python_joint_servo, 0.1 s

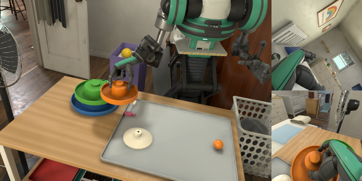R joints 5 10 20 127 157 92 -94, 433 -466 158, 56 -9 -82, -15 -99 0, 39, tips 15 11 125, 15 85 125, 6 45 63, -10 42 56, -22 42 51. L joints -25 14 -7 137 70 -10 35, 411 87 259, 46 -87 17, -88 -47 -4, 96, tips 15 12 123, 21 -106 124, 4 -106 125, -13 -107 122, -28 -104 102. Torso joints 272. Base. Camera 1243 -466 655, -84 7 -54, 4 100 7
right.servo_j([0.081, 0.179, 0.343, 2.217, 2.748, 1.611, -1.647])
right.gripper.move(0.039)
right.move_thumb(0.015, 0.011, 0.125)
right.move_index(0.015, 0.085, 0.125)
right.move_middle(0.006, 0.045, 0.063)
right.move_ring(-0.010, 0.042, 0.056)
right.move_little(-0.022, 0.042, 0.051)
left.servo_j([-0.444, 0.246, -0.126, 2.396, 1.219, -0.174, 0.603])
left.gripper.move(0.096)
left.move_thumb(0.015, 0.012, 0.123)
left.move_index(0.021, -0.106, 0.124)
left.move_middle(0.004, -0.106, 0.125)
left.move_ring(-0.013, -0.107, 0.122)
left.move_little(-0.028, -0.104, 0.102)
torso.move(0.272)
base.move(0.000, 0.000, 0.000)

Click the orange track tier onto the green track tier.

right.servo_j([0.025, 0.179, 0.470, 2.247, 2.773, 1.609, -1.649])
right.gripper.move(0.024)
right.move_thumb(0.019, 0.056, 0.111)
right.move_index(0.020, 0.039, 0.112)
